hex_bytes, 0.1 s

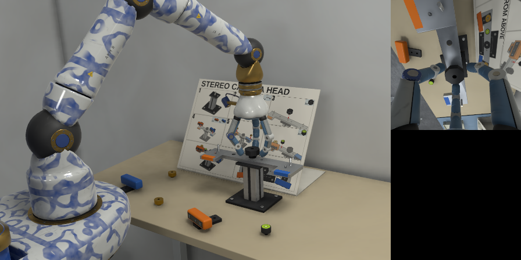R 120 453 1228, 1 100 -2, 98 0 21, 49, tips 0 -32 146, 28 16 147, -28 17 147. Base. Camera 603, -2 30 95, 100 7 0

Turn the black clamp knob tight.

7FA7FD8018017FB54DA68800800800800800800800800800800800800
